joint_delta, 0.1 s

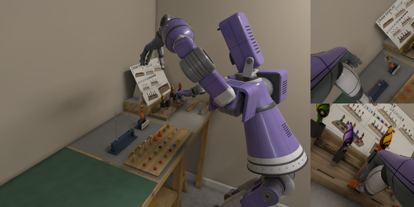R joints 105 48 -102 90 24 -30 71, 662 -190 59, 35 7 -93, 91 22 36, 0, tips 15 39 124, 17 53 126, 7 45 65, -10 42 57. L joints 23 126 36 101 116 -77 30, 433 299 463, 0 0 -100, -100 0 0, 96, tips 15 12 123, 21 -106 124, 4 -106 125, -13 -107 122. Torso joints 443. Base. Camera -340 1065 711, 65 -66 -38, -70 -71 3

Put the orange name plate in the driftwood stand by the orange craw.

R497502502506494496504500t501509497i502491497m500500500r500500500 B500500500
